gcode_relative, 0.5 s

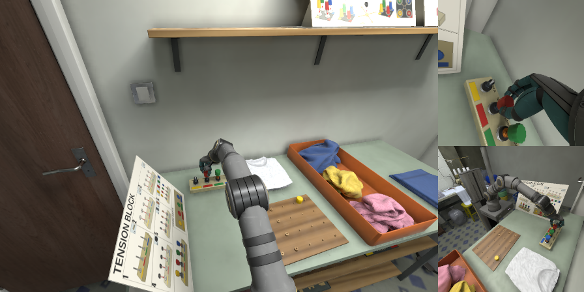R 672 18 892, -1 0 -100, 91 42 -1, 21, tips 12 23 104, 20 55 105, 5 56 105. Base. Camera 25 134 1483, 80 -22 -56, -27 -96 0

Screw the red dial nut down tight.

G91 G1 X0.5 Y-0.1 Z0.5 A0.2 B-0.1 C-52.1 S5.9
